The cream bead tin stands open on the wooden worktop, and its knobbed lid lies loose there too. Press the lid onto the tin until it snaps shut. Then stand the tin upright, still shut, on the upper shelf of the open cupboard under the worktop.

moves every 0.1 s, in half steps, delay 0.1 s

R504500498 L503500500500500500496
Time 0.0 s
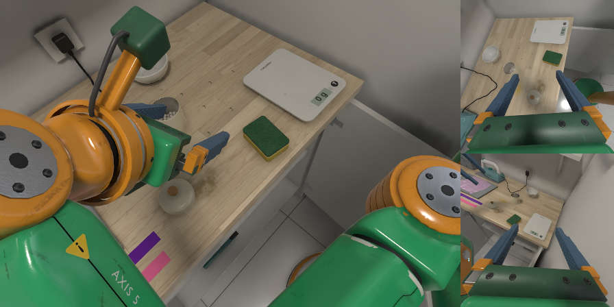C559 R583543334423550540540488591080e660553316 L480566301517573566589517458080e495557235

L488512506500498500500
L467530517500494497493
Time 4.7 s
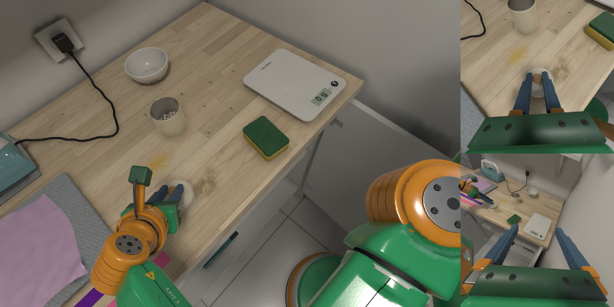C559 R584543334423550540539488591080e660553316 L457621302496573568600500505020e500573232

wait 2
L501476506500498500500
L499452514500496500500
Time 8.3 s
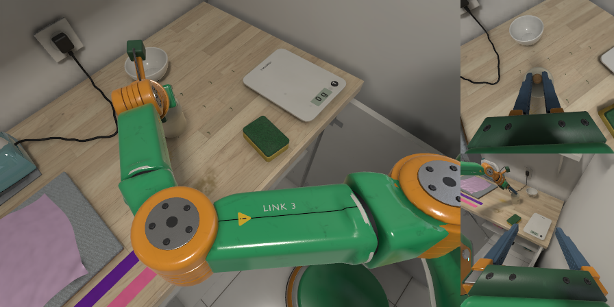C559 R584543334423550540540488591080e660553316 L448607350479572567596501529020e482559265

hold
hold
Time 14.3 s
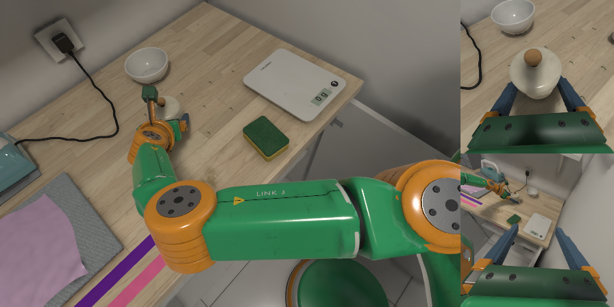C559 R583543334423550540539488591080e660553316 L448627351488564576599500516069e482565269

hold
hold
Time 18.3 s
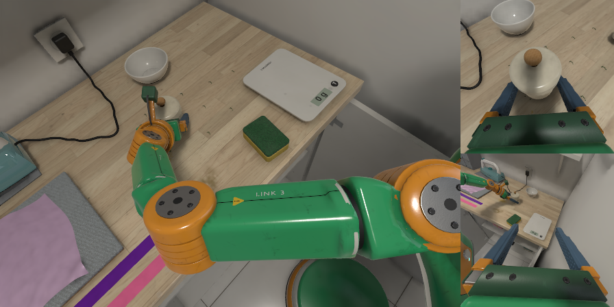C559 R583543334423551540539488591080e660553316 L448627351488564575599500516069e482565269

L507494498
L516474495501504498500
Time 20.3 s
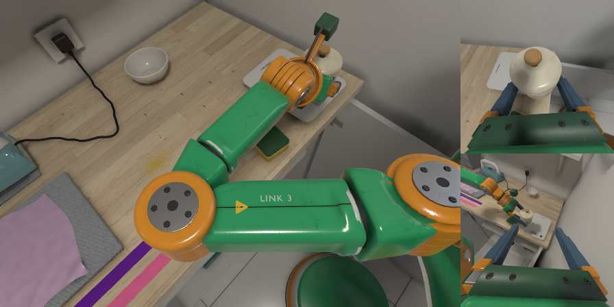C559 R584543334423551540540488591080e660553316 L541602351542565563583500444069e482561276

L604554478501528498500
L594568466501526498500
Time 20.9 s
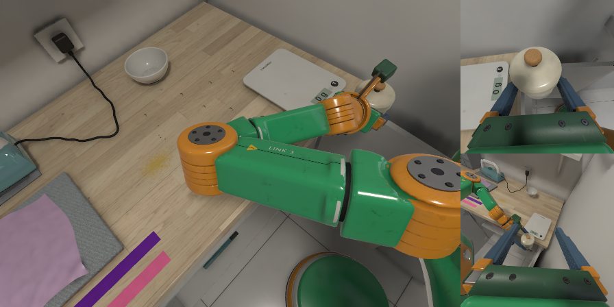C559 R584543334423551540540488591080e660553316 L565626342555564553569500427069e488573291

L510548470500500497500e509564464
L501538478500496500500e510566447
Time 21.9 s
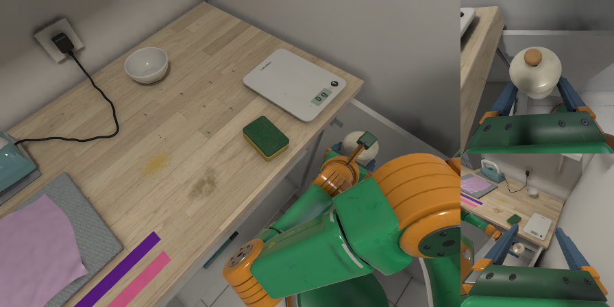C559 R584543334423550540539488591080e660553316 L559651331547564561580499440069e503600252

L418570476499460502500e564506428
L417562480499460502500e559506449
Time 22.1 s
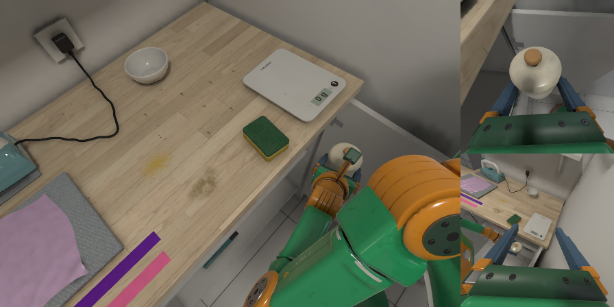C559 R584543334423550540539488591080e660553316 L550659328538564567587499451069e509600244

L419554484499462502500e547506468
L427544487499466502500e537506481
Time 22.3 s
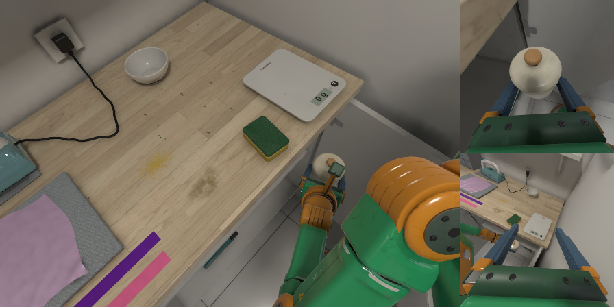C559 R584543334423550540539488591080e660553316 L541665326528564572593500464069e514601241

L434534491500470500500e527506490
L450522493500478500500e518506496
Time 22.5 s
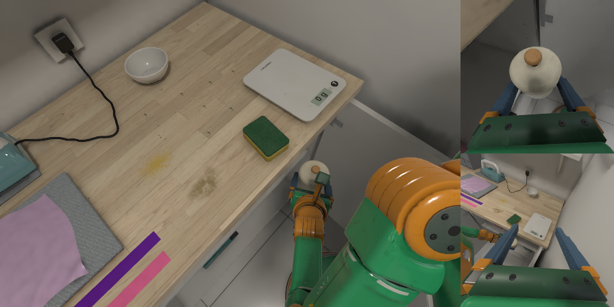C559 R584543334423550540539488591080e660553316 L533670324519564574597500475069e516601240

L477510498e511504498
hold
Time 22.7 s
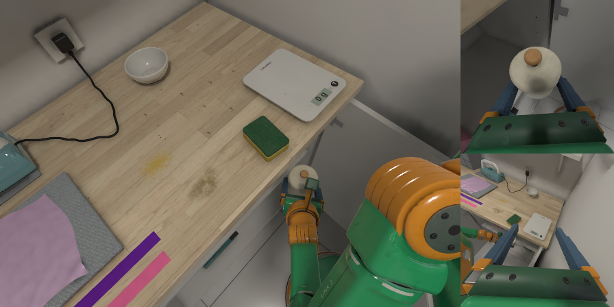C559 R584543334423550540539488591080e660553316 L528672324514564575598500482069e517601240

hold
hold
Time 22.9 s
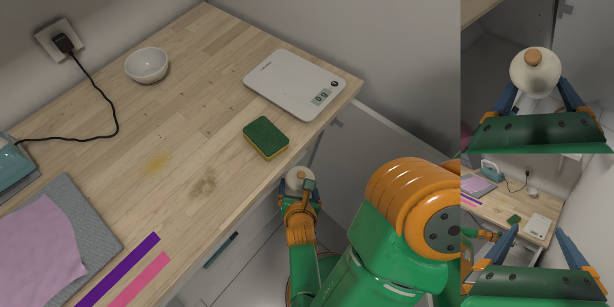C559 R584543334423550540539488591080e660553316 L528672324513564575598500482069e518601240

hold
hold
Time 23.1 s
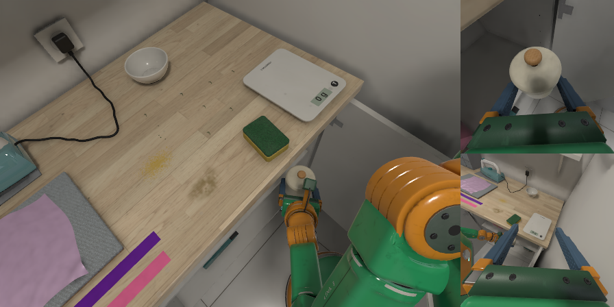C559 R584543334423550540540488591080e660553316 L528672324513564575598500482069e518601240

L500500500
hold
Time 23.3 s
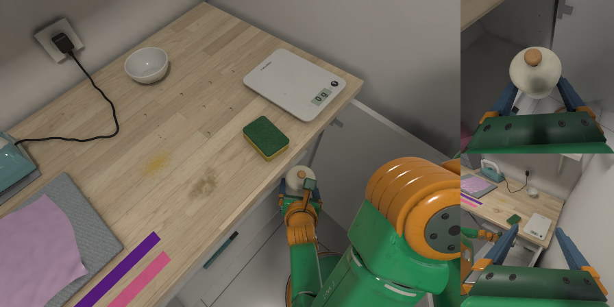C559 R584543334423550540540488591080e660553316 L528672324513564575598500482069e517601240

hold
hold
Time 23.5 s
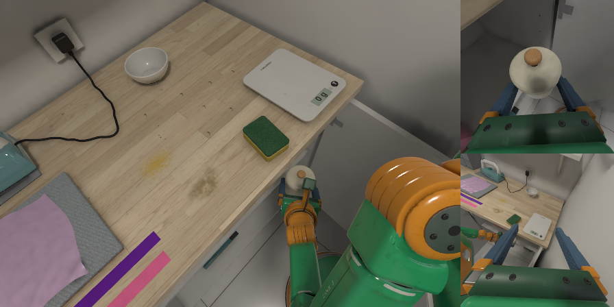C559 R584543334423550540540488591080e660553316 L528672324514564575598500482069e517602240

R501502496 L501500498
R501510496e500512500 L501510498e501512498
R501524498e500526500 L501522498e501526498
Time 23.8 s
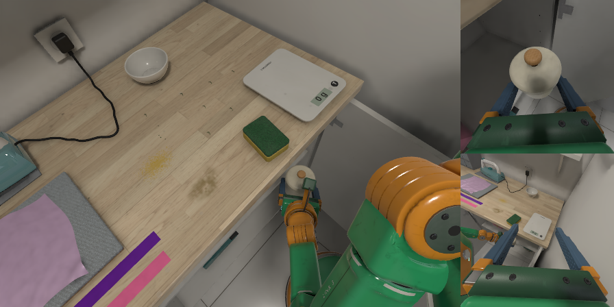C559 R584544334423550540540488591080e660554316 L528674324514564575598500482069e517602240

R501538498e500538500 L501534498e501538498
R501548498e503546500 L501546498e499544502
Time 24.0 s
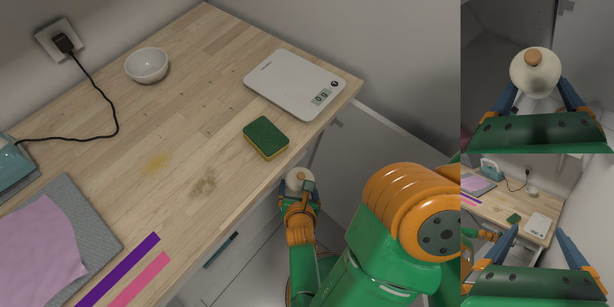C559 R584548334423550540539488591080e660558316 L528677324514564575598500482069e518606240

R501556498e504554498 L501556498e497548508
R502552497e503550500 L500550500e498546506
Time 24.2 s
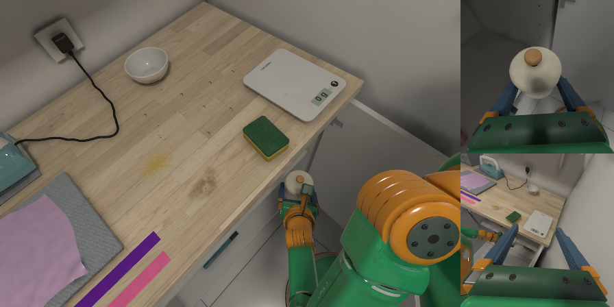C559 R584554334423550540540488591080e660564315 L528683324514564576598500482069e517611241

R501544496e500544500 L498544499e500542500
R501540496e500540500 L500540497e501542498
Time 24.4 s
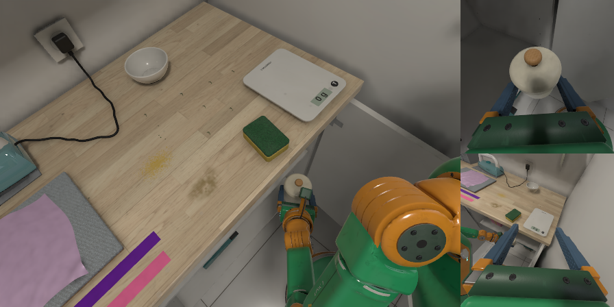C559 R584559334423550540540488591080e661568315 L528688324514564575598500482069e517616241

R500540497e500542500 L500540497e501542498
R501540498e500542500 L500540497e501542498
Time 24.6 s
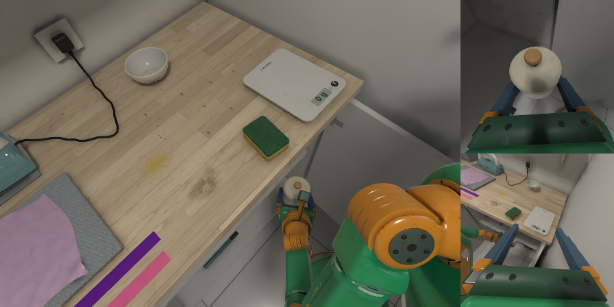C559 R584563334423550540540488591080e661573315 L528692324513564575598500482069e517621241

R501540498e500542500 L501540498e500542497
R502542497e500544500 L501542498e500542497
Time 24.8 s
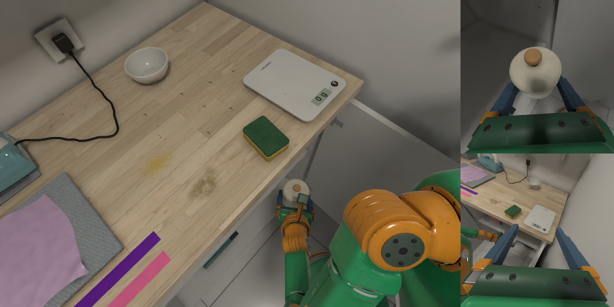C559 R584568334423550540539488591080e661577315 L528698324513564575598500482069e517625241

R501542496e499544502 L501540498e501542498
R501542496e500542500 L501540498e500540500
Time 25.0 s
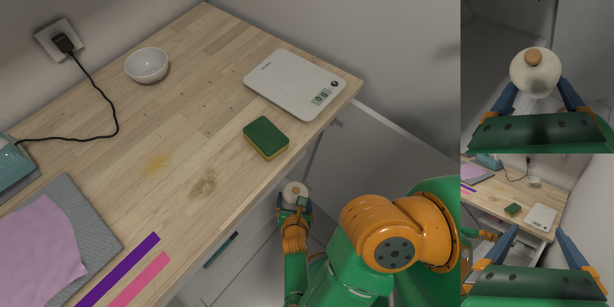C559 R584572334423550540539488591080e660582316 L528701324513564575598500482069e517630241

R500540497e500540500 L500538497e500540500
R501536498e499538502 L500534497e500538497
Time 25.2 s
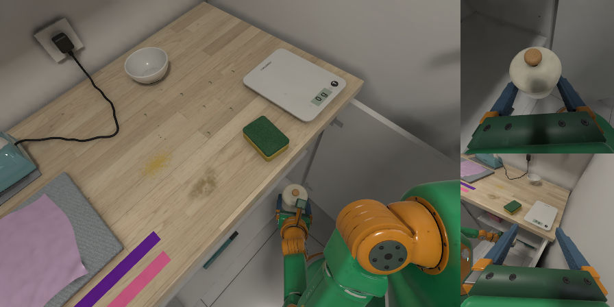C559 R584577334423550540540488591080e660586315 L528706324514564575598500482069e517634241

R501526498e496530502 L501526498e502536491
hold
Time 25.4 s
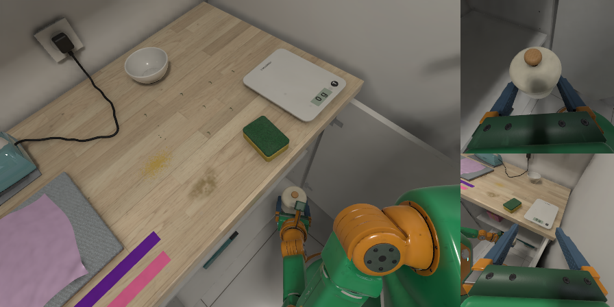C559 R584580334423551540539489591080e660590316 L528709324514564575598500482069e517638240

hold
R501500496
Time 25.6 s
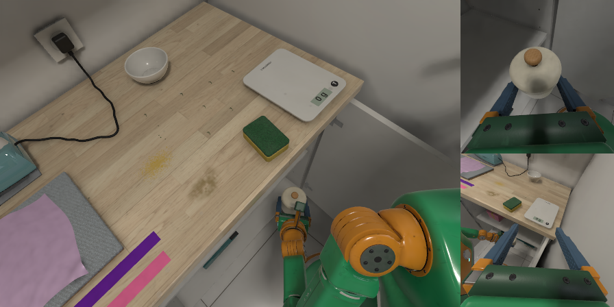C559 R584579334423551540539488591080e660590316 L528709324514564575598500482069e518639240

hold
hold
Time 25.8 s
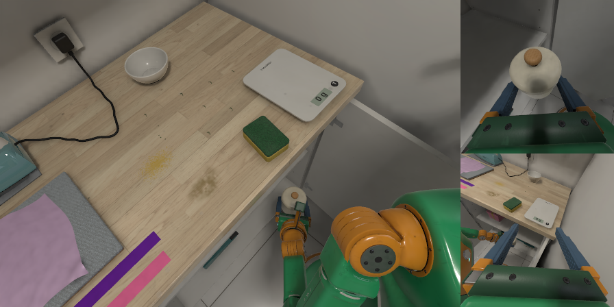C559 R584580334423550540540488591080e660590316 L528709324514564575598500482069e518639240

L474500511500494500500
L448500523500488500500
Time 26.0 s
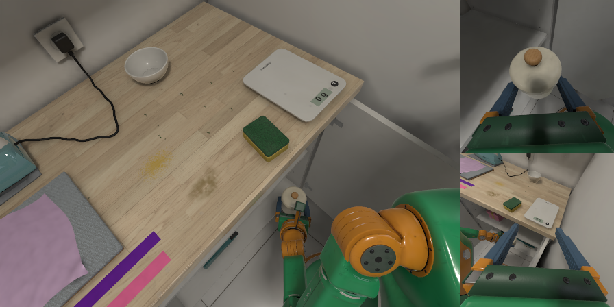C559 R584580334423550540540488591080e660590316 L525709326512564576599500485069e517639241

L428496536500484500500
L417494543499480502500
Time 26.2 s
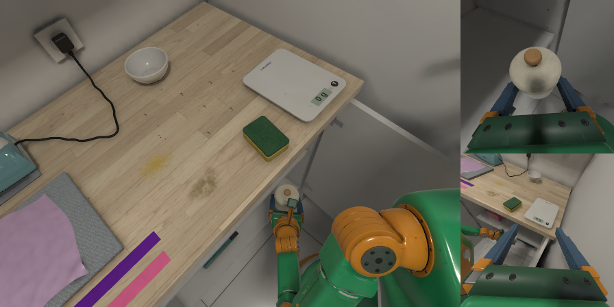C559 R584580334423550540540488591080e660590316 L517708330507564576600500491069e514639243

L413494549499474502500
L414498551500470503500
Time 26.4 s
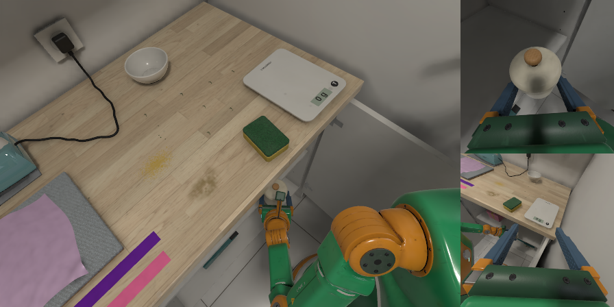C559 R584580334423550540540488591080e660590316 L510708334502565576600500498069e514641247

L425508546500466503500
L438520539500464503500
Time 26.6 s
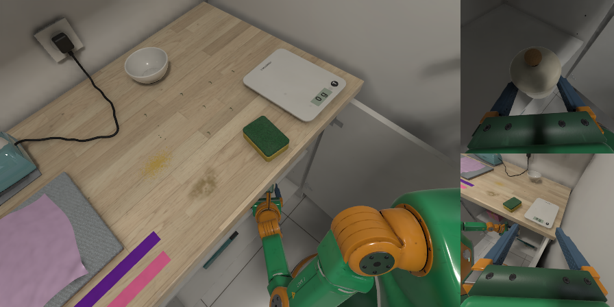C559 R584580334423551540540488591080e660590316 L501709340493565576600501509069e517645252

L454528528499466502500
L466534522499470502500e561530556
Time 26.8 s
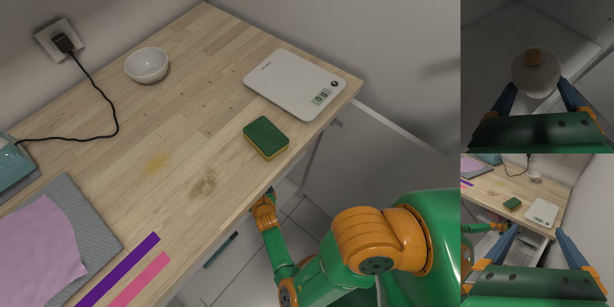C559 R584580334423551540540488591080e660590316 L495713344481565574597501524069e522648257

L474540518499474502500e550522560
L481542516500480500500e533514560
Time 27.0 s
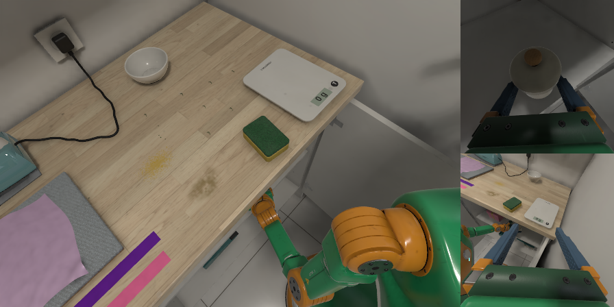C559 R584580334423551540540488591080e660590316 L493716345476565572595501531069e527651263

L490542513500488500500
L498538506
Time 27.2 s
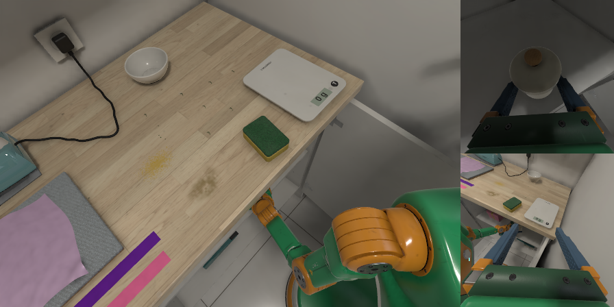C559 R584580334423550540540488591080e660590316 L491722347472564571593501536069e528651269

L500528500
L500520497
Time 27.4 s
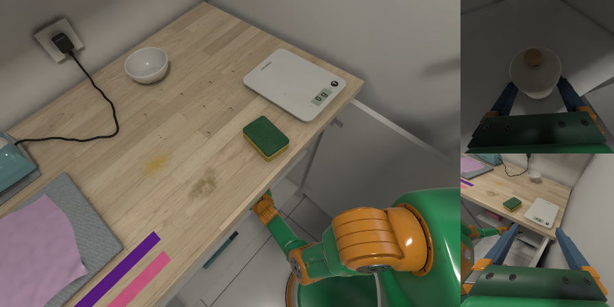C559 R584580334423550540540488591080e660590316 L491724347471564571593501536069e526651271

L500510497
R501500498
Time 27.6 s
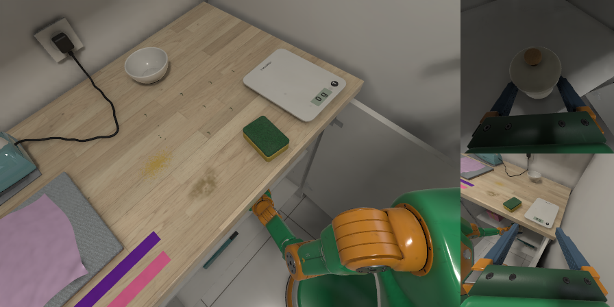C559 R584580334423550540540488591080e660590316 L491725347471564571593501536069e524651272

hold
hold
L501502498497500500510
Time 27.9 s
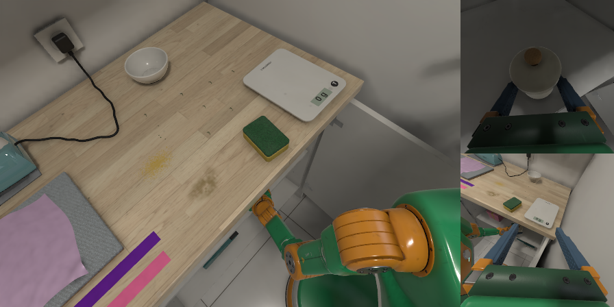C559 R584580334423550540540488591080e660590316 L491725347471564571593501536069e524651272

L501502498497500500511
hold
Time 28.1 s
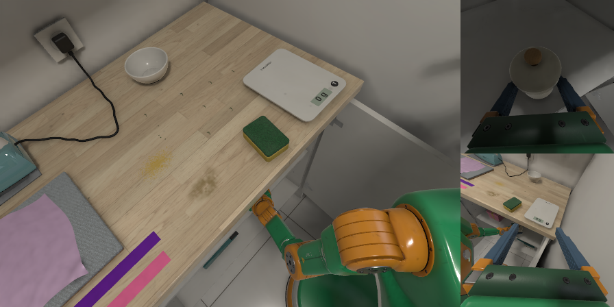C559 R584580334423550540540488591080e660590316 L491725347471565570593502536080e525651272

L501498496
L507490480
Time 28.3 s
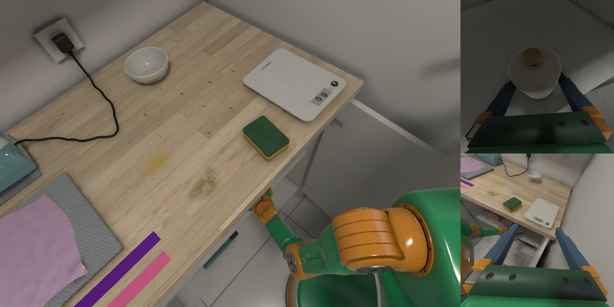C559 R584580334423550540539488591080e660590316 L491725347471565570593502536080e525651272

L516482459503500500500
L521476438
